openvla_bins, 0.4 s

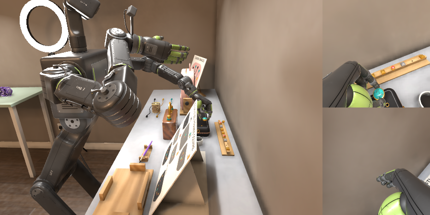R 46 -237 821, 56 -30 77, 78 50 -37, 96, tips 15 -12 123, 21 106 124, 4 106 125, -13 107 122, -28 104 102. L 235 56 1185, 1 100 -4, -99 1 13, 11, tips 15 -30 124, 16 -65 126, 7 -45 63, -10 -43 56, -22 -42 51. Base. Camera 577, -5 -94 -35

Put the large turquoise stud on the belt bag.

128 128 128 128 128 128 255 128 128 128 128 128 128 128 128 128 128 128 128 128 128 128 100 108 186 128 128 127 0 127 132 129 127 123 130 128 129 129 128 128 129 128 128 128 128 128 128
